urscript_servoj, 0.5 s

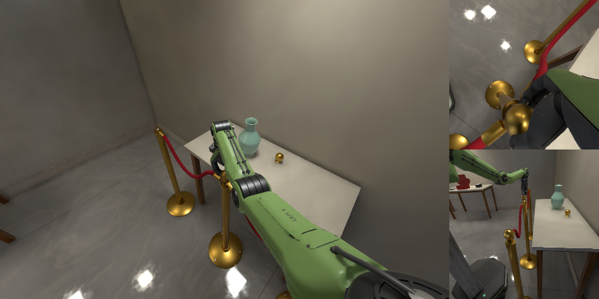R joints 54 -1 45 -99 -36, 611 -171 947, -48 -35 -80, 64 48 -60, 44, tips 15 16 124, 24 76 125, 7 75 125, -10 42 57. Torso joints 785. Base. Camera 131 -23 1546, 71 -21 -67, -28 -96 0
servoj([0.9394, -0.0098, 0.7889, -1.7287, -0.6297])
rq_move(138)
set_thumb([0.015, 0.016, 0.124])
set_index([0.024, 0.076, 0.125])
set_middle([0.007, 0.075, 0.125])
set_ring([-0.010, 0.042, 0.057])
set_torso([0.785])
set_base([0.000, 0.000, 0.0000])

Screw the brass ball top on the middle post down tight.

servoj([0.8720, 0.0508, 0.9238, -1.7992, 0.5117])
rq_move(176)
set_thumb([0.017, 0.032, 0.122])
set_index([0.023, 0.067, 0.124])
set_middle([0.006, 0.067, 0.123])
set_ring([-0.011, 0.043, 0.056])
set_base([0.000, 0.000, -0.0001])
